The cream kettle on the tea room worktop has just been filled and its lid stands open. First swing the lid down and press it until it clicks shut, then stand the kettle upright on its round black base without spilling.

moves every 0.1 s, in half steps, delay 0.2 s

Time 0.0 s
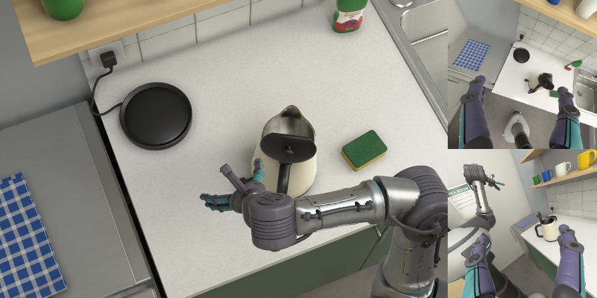C567 R655798364401507514515529595083t500450596i508549597m492549597e690786304 L491773352471573562581485556083t500550596i508451597m492451597e557754335

hold
R500504500 L500504500
R500518500e500518500 L500518500e500518500
R500534500e500536500 L500534500e500536500
R500546500e500546500 L500546500e500544500
R500550500e502546501 L501550498e502542501
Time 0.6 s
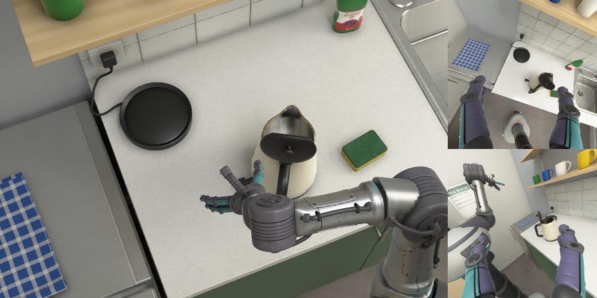C567 R655802364401507514515529595083t500450596i508549597m492549597e690790304 L491777352471573562581485556083t500550596i508451597m492451597e557758335

R501546498e500542500 L501546498e502540501
R501540498e500540500 L500540500e500540500
R498538499e500540500 L500538500e500540500
R498534499e498538499 L498534499e498540499
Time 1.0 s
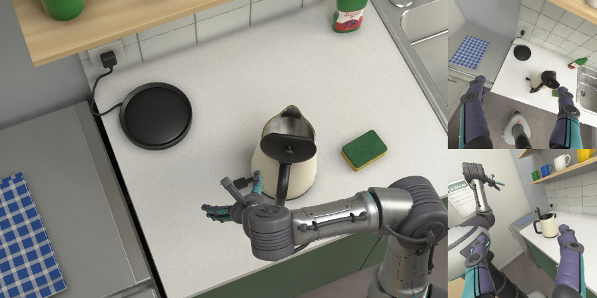C567 R656812364401507514515529595083t500450596i508549597m492549597e690800304 L491788352471573562581485556083t500550596i508451597m492451597e558767335

R500520500e498528499 L498520499e497534497
hold
hold
hold
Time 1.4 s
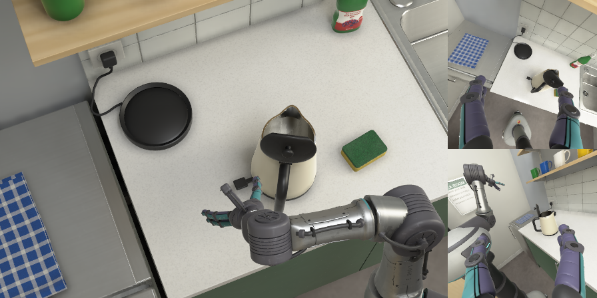C567 R655817364401507514515529595083t500450596i508549597m492549597e690806304 L491792352471573562581485556083t500550596i508451597m492451597e557774335

hold
hold
L499502502
L499510510500502500500
L496526526498506499500e498502506
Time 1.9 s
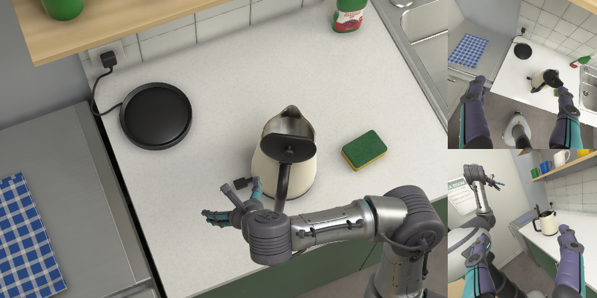C567 R655817364401507514515529595083t500450596i508549597m492549597e690806304 L491792352471573562581485556083t500550596i508451597m492451597e557773335

L496546547494510500500e497504510
L497564564492514500500e498506514
L506582577489518501500e497506516
L518596585487520500500e499508518
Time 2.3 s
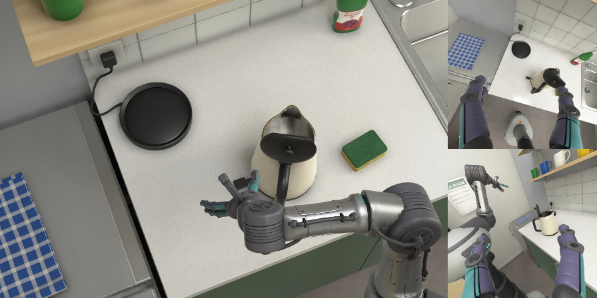C567 R655817364401507514515529595083t500450596i508549597m492549597e690806304 L491802361475575561585487551083t500550596i508451597m492451597e557774337

L535606586485522500500e500510521
L549612580483524501500e500510521
L561612569482524503500e502510520
L569606556482524503500e503510518
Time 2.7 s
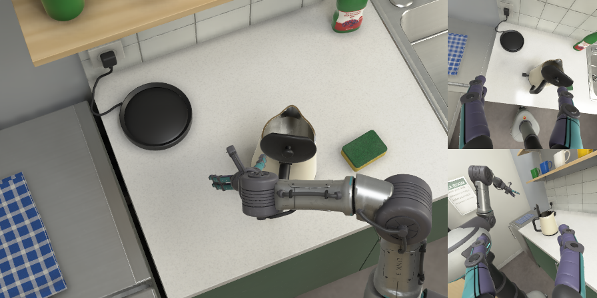C567 R655817364401507514515529595083t500450596i508549597m492549597e690806304 L497824379484582555592492538083t500550596i508451597m492451597e556776341

L573596543482524503500e502508515
L569580529485522502500e502508513
L557560517489518503500e503506511
L541540508493514502500e502504507
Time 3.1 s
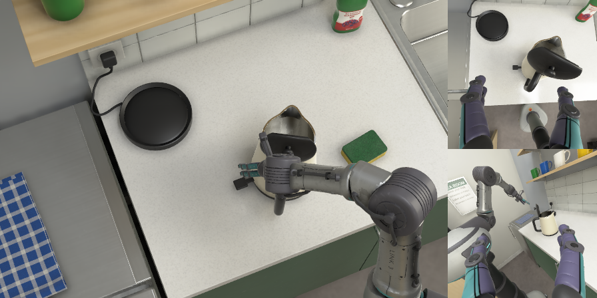C567 R655817364401507514515529595083t500450596i508549597m492549597e690806304 L512845389491588546598498522083t500550596i508451597m492451597e557778345

L524522503496508501500e501502504
Le499502502
hold
L500500500
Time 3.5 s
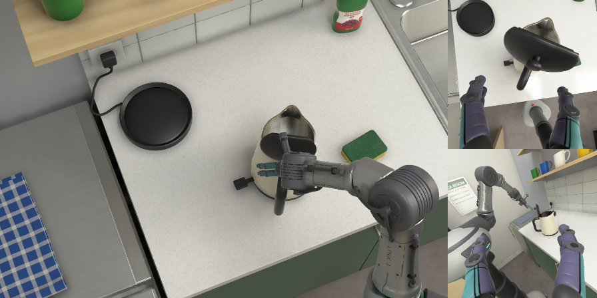C567 R655817364401507514515529595083t500450596i508549597m492549597e690805304 L518851390493590543599500515083t500550596i508451597m492451597e557779346

hold
L501500502t500498500i500502500m500502500
L504502516t500494500i500506500m500506500
L506504529t500491500i500509500m500509500
L507504538t500490500i500510500m500510500
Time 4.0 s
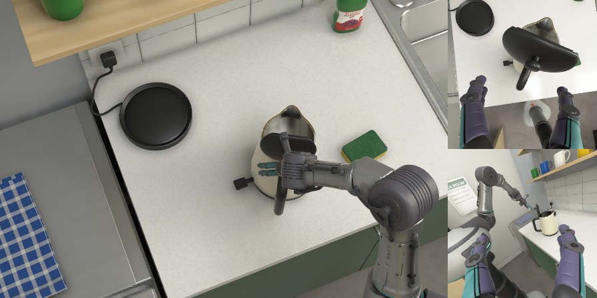C567 R655817364401507514515529595083t500450596i508549597m492549597e690806304 L519851392494590543599500515083t500548596i508453597m492453597e558779347

L511504541t500490500i500510500m500510500
L510506543t500492500i500511500m500511500
L508506544498500499500t500494500i500510500m500510500
L508508544t500495500i500504500m500504500
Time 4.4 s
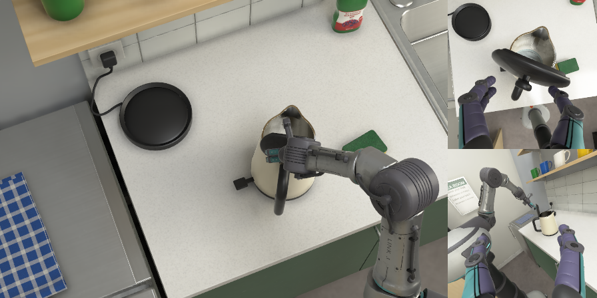C567 R656817364401507514515529595083t500450596i508549597m492549597e690806304 L521853401494590543599500515059t500536596i508466597m492466597e559783352

L508510544498500501500t500494500i500503500m500503500
L508516548496500501500t500499500i500505499m500505499
L508524550496500499500t500486499i500516498m500516498
L508532548496500499500t500502500i500501500m500501500
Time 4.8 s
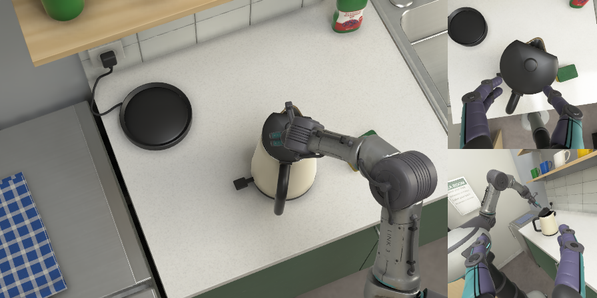C567 R656817364401507514515529595083t500450596i508549597m492549597e690806304 L522855411493591541599500515047t500530596i508472597m492472597e561790359

L508540544t500500499
L505544537496500499500t500501500i500496501m500496501
L506544529t500501500i500496500m500496500
L503538518498500499500
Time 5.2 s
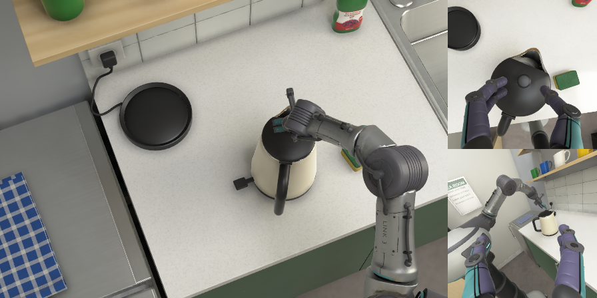C567 R656817364401507514515529595083t500450596i508549597m492549597e690806304 L524863420494592538599500515042t500528596i508475597m492475597e560800366

L501528511498500499500t500501500
L500520506
L501516502
hold
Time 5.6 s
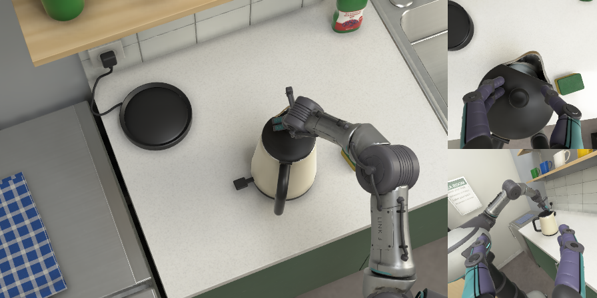C567 R655817364401507514515529595083t500450596i508549597m492549597e690806304 L524870423494593537599500515045t500528596i508473597m492472597e558805369

hold
L498508499
hold
L499504498501500498500m500501502
L499494498506500500500
L498482493513500500500m500501502
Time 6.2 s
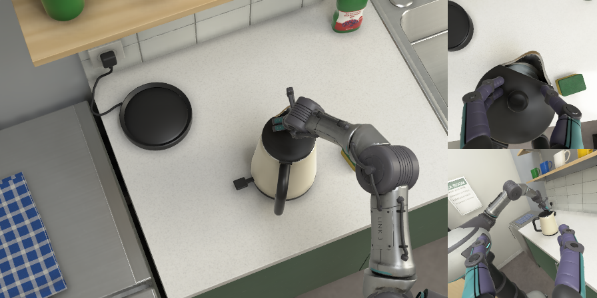C567 R656817364401507514515529595083t500450596i508549597m492549597e690806304 L524870423493593537599501515045t500528596i508472597m492472596e559805369

L499466489520500502500e498458479
L498458487525500501500m500500499e488448469
R501500498 L496466484530504503500m500500499e458442460
L494478484533508502500e423446450
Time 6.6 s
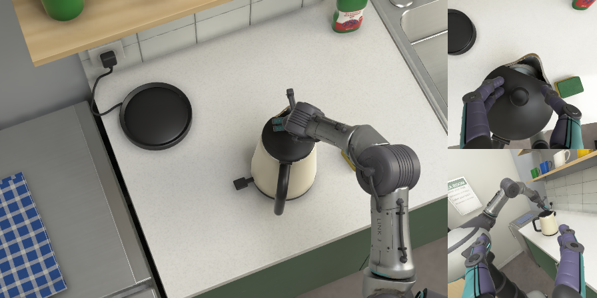C567 R655817364401507514515529595083t500450596i508549597m492549597e690806304 L524866422493588547599500515045t500528596i508472597m492472598e557797365

L496490484529508502500e414464453
L501500482521508500500e454486473
L501504482521508500500e506498500
L498498485529508502500
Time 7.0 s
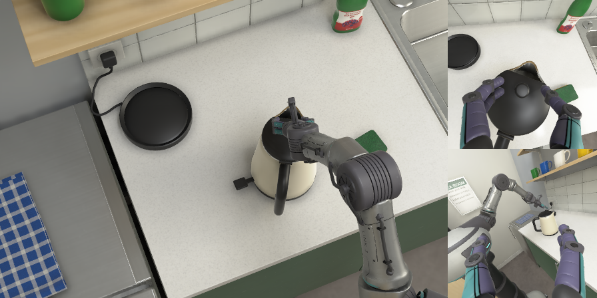C567 R655817364401507514515529595083t500450596i508549597m492549597e690806304 L524862419495575565599498511045t500528596i508472597m492472597e544789356

L494496486534510504500
L493498483535510502500
L494500479535510502500
L494500477535510502500
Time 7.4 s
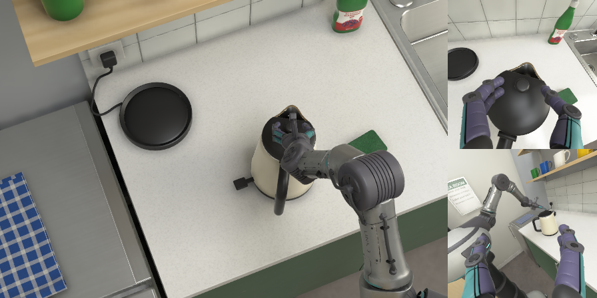C567 R656817364401507514515529595083t500450596i508549597m492549597e690806304 L523861416499560580600498503045t500528596i508472597m492472597e548791359

L495504474535510502500
L494510465534512500500
L491516453534512498500
L490522445534512498500
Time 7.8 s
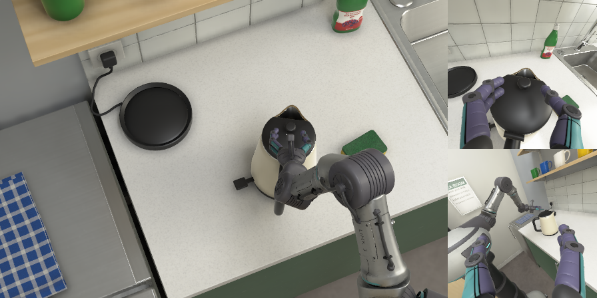C567 R656817364401507514515529595083t500450596i508549597m492549597e690805304 L522862410504538593600500496045t500528596i508472597m492472597e541796361

L489526440532510497500
L490524445526508495500
L491520453522508496500e444546485
L496514465517506499500e452532479
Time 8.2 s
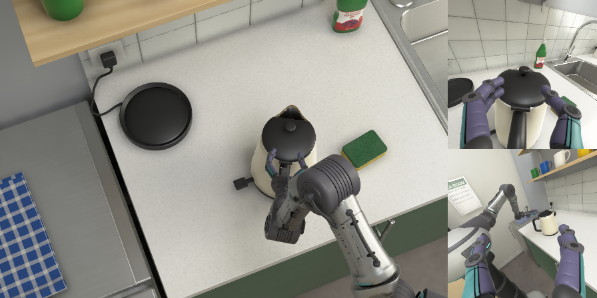C567 R655817364401507514515529595083t500450596i508549597m492549597e690806304 L520866399512515598599500488045t500528596i508472597m492472597e528808361

L497508476511504499500e469522484
L497504489e486512492
hold
hold
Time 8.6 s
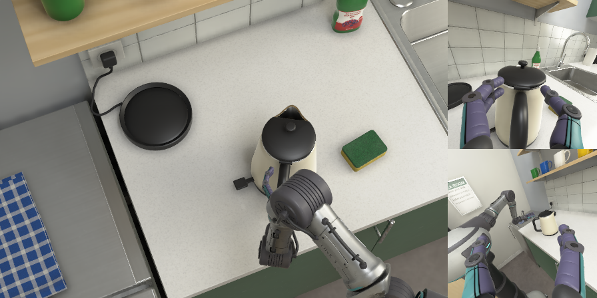C567 R655817364401507514515529595083t500450596i508549597m492549597e690806303 L519869392516504599599500484045t500528596i508472597m492472597e520813358

L502502501502500501500
L502516501504500499500t500496500i500504500m500504500
L500532500509500498500t500495500i500505500m500505500
L500548500513500498500i500505500
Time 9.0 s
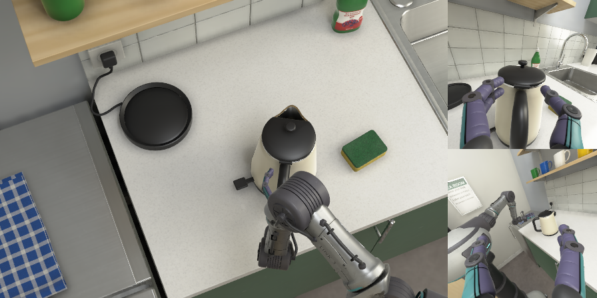C567 R656817364401507514515529595083t500450596i508549597m492549597e690806304 L519870392516503599599500484045t500528596i508472597m492472597e519815357

L499558502516500496500t500491498i500507499m500507499
L501558502514500496500t500499500i500501500m500501500
L500552500513500498500
L496542499513500500500
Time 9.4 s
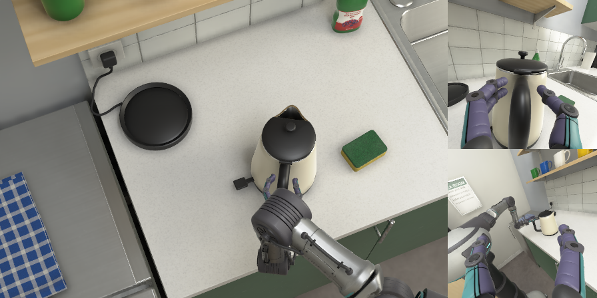C567 R655817364401507514515529595083t500450596i508549597m492549597e690806304 L520880393516493598599500484031t500521596i508479596m492479596e509830348

L496532499511500499500t500501500
L502522501
L504510501
hold
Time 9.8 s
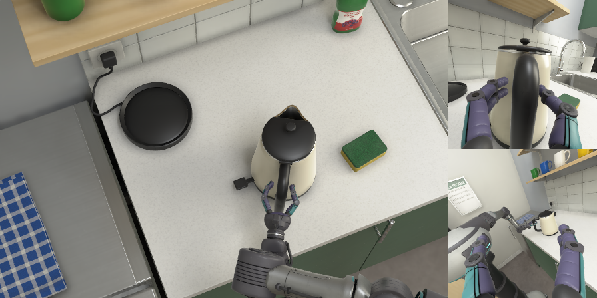C567 R655817364401507514515529595083t500450596i508549597m492549597e690806304 L519889393515484598599500484034t500523596i508478597m492478597e502845330

Lt500499500i500501500m500501500
Lt500496500i500504500m500504500
L500500500t500495500i500505500m500505500
Lt500495500i500505500m500505500
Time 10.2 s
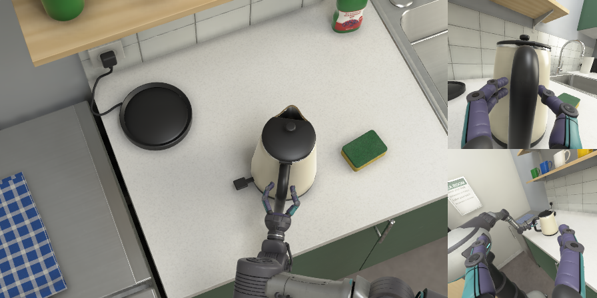C567 R655817364401507514515529595083t500450596i508549597m492549597e690806303 L520889393516484598599500484033t500522596i508478597m492478597e502846330

Lt500495500i500505500m500505500
Lt500495500i500505500m500505500
Lt500495500i500505500m500505500
Lt500495500i500505500m500505500
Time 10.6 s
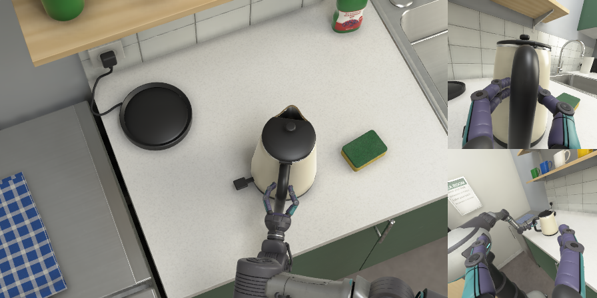C567 R655817364401507514515529595083t500450596i508549597m492549597e690806303 L520890393516484598599500484022t500516596i508484597m492484597e502846330

Lt500495500i500505500m500505500
Lt500495500i500505500m500505500
Lt500495500i500505500m500505500
Lt500495500i500505500m500505500
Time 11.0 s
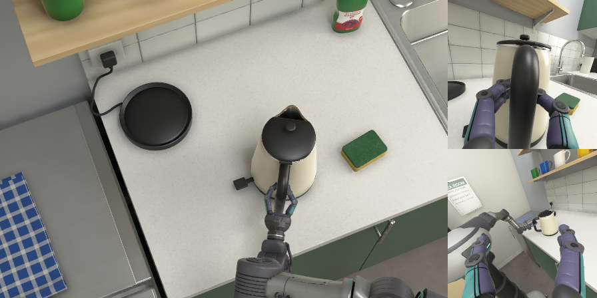C567 R655817364401507514515529595083t500450596i508549597m492549597e690806304 L520890393516484598599500484010t500511596i508489597m492489597e502846330

Lt500495500i500505500m500505500
Lt500495500i500505500m500505500
Lt500498499i500502499m500502499
Lt500489494i500509496m500509496
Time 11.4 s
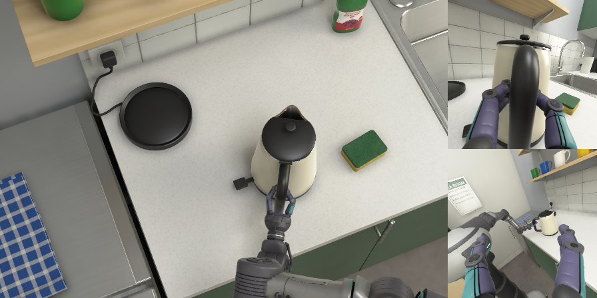C567 R655817364401507514515529595083t500450596i508549597m492549597e690806303 L520890393516484598599500484000t500505596i508495597m492495597e502846330

Lt500479485i500517490m500517490
Lt500474476i500522484m500522484
Lt500482486i500515491m500515491
Lt500485487i500513491
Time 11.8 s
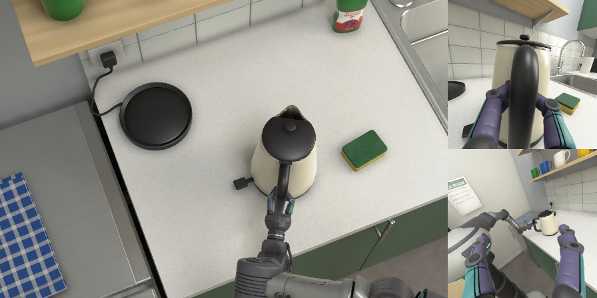C567 R656817364401507514515529595083t500450596i508549597m492549597e690806303 L520889393516484598599500484000t500498593i508501594m492502594e502846330

L499498498504500501500t500486488i500512492m500510493
L499498502506500500500m500511492
L498498506509500498500t500486489i500516489m500514490
L498498506511502497500t500488492i500515490m500513491
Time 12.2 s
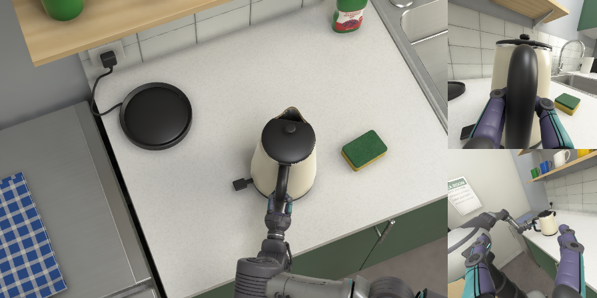C567 R655817364401507514515529595083t500450596i508549597m492549597e690806304 L519889393516483597599500484000t500489587i508507591m492508590e503847329

L500496506513502498500t500490494
L501496504515500498500t500490493
L499494504522500496500t500489491i500512491m500511492
L499490504527500494500
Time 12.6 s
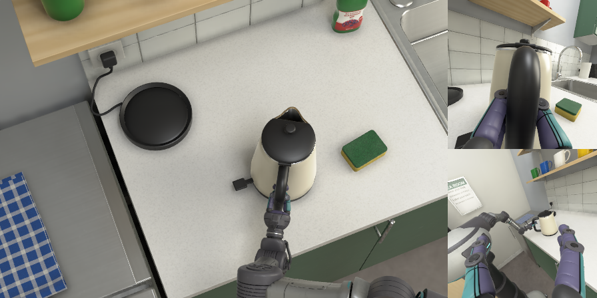C567 R655817364401507514515529595083t500450596i508549597m492549597e690806304 L519889394516474595599500483000t500487588i508511589m492512589e504852327

L501490504529500494500i500513490m500511491
L501490504530500497500i500513489m500511490
L501490502526500497500
L502488501520500498500t500489491
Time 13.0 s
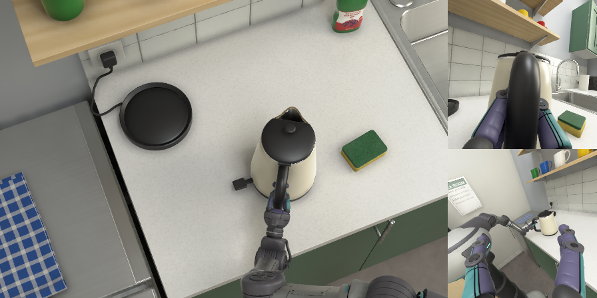C567 R655817364401507514515529595083t500450596i508549597m492549597e690806303 L519887395515455588599500483000t500487589i508513589m492514589e508861326

L501478502513500498500t500491493i500512489
L499466502509500498500i500513488
L500460500507500498500
L501458496507500498500i500515486
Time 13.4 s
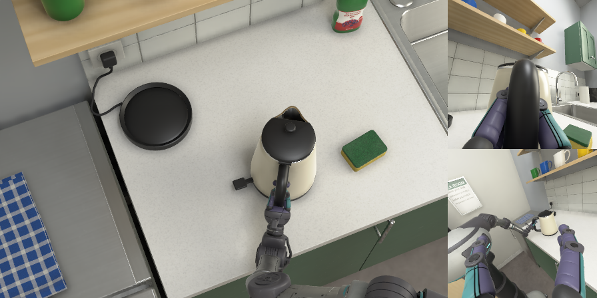C567 R655817364401507514515529595083t500450596i508549597m492549597e690806303 L519884395514444582599500483000t500487589i508512589m492514588e509862327

L502452501509500498500i500515485
L502456501510500501500i500516484
L502468501
hold
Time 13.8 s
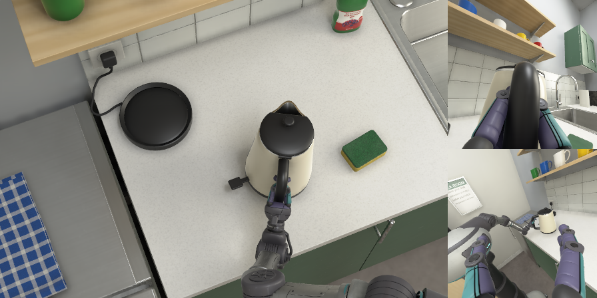C567 R655817364401507514515529595083t500450596i508549597m492549597e690806304 L519876395513444582599499483000t500487589i508512590m492514588e505856327

Lt500491493i500516484
Li500516483
Lt500491494
R501502498 L502490499t500491493i500517482m500509492
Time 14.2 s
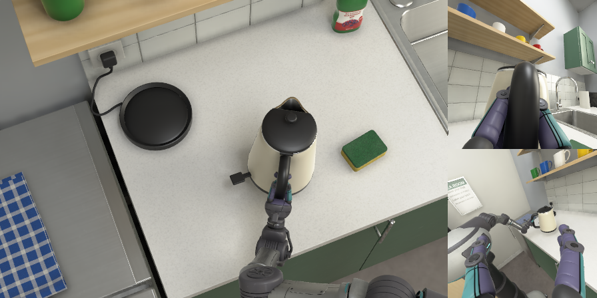C567 R655817364401507514515529595083t500450596i508549597m492549597e690806303 L519875395514443581599500483000t500487589i508512589m492514588e505855327

R501506496 L502488499
R501512496e500512500 Lt500490492e497500510
R503518497e500520500 Li500517482e495500511
R502520499e500524500 Le493502510
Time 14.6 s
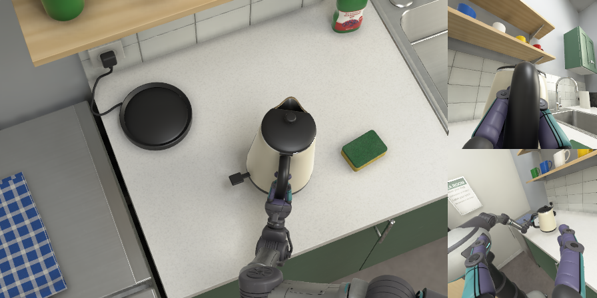C567 R655818364401507514515529595083t500450596i508549597m492549597e690807303 L519874395514443581599500483000t500487590i508512589m492514588e504854328

R501524498e500526500 Li500517481e493500510
R501528496e500528500 Le494500513
R501528496e500530500 Le495498515
R501526496e500530500 Li500517481e497496516
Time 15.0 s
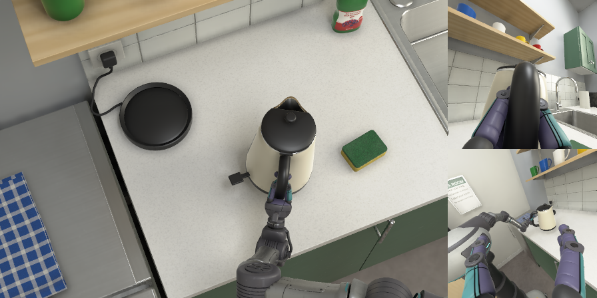C567 R655823364401507514515529595083t500450596i508549597m492549597e690812304 L519874395514443581599500483000t500488590i508512589m492514588e503853330

R501526498e500528500 Le497500511
R501524498e499524502 L501490498i500517480e496508499
R501520496e500520500 Lm500510491e495514488
R503514497e500516500 L501488498509500498500e495514488
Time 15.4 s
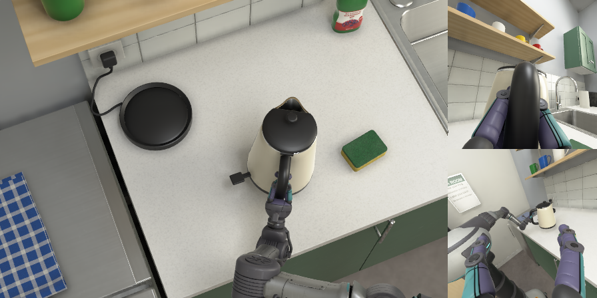C567 R655829364401507514515529595083t500450596i508549597m492549597e690818304 L519875395514444581599500483000t500488590i508513588m492514588e502853332

R503508497e500510500 Le500510500
R501504498
hold
Li500517480
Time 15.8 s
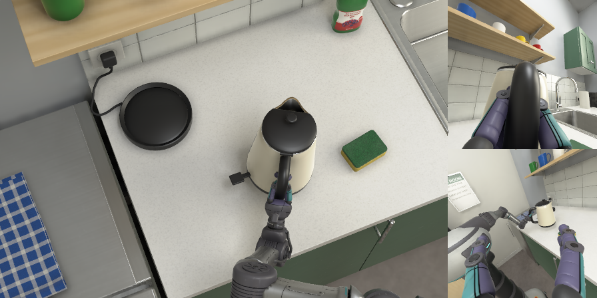C567 R655832364401507514515529595083t500450596i508549597m492549597e690821303 L519875395514443581599500483000t500487590i508513588m492515588e501854329

Lm500509492
hold
L500488500
L494478507507496498500i500517479
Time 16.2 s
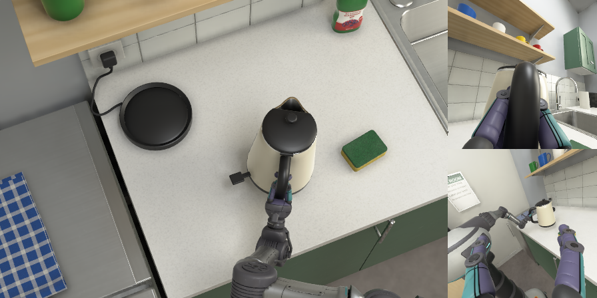C567 R655832364401507514515529595083t500450596i508549597m492549597e690821304 L519875395514443581599500483000t500488590i508513588m492515588e501854330

L484466512507492498500m500509491
L476456518508488500500
L470448522508486500500
L462436528509482498500
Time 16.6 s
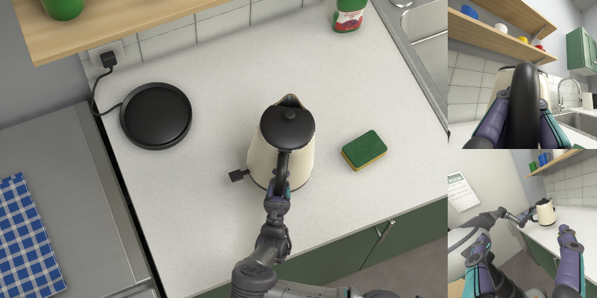C567 R655832364401507514515529595083t500450596i508549597m492549597e690821304 L517871397511443581599500487000t500487590i508513587m492515587e500854326

L457428533509480498500m500509492
L452422536509476498500
L449422539509474498500i500517480
L444422541510472501500
